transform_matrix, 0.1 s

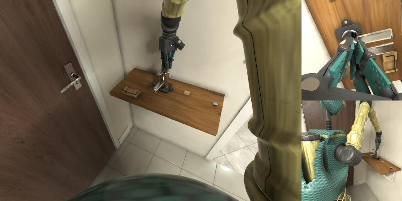R 772 -138 174, -1 -1 -100, -45 89 0, 6. Base. Head -4 47. Camera 129 -6 586, 68 -5 -73, -7 -100 0
matrix: -0.894 -0.448 -0.006 0.772 -0.448 0.894 -0.008 -0.138 0.009 -0.005 -1.000 0.174; gripper: 0.006
base: 0.000 0.000 0.000
head: -0.071 0.819

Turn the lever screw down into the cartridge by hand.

matrix: -0.898 -0.440 -0.006 0.773 -0.440 0.898 -0.008 -0.137 0.009 -0.005 -1.000 0.170; gripper: 0.016
head: -0.072 0.818
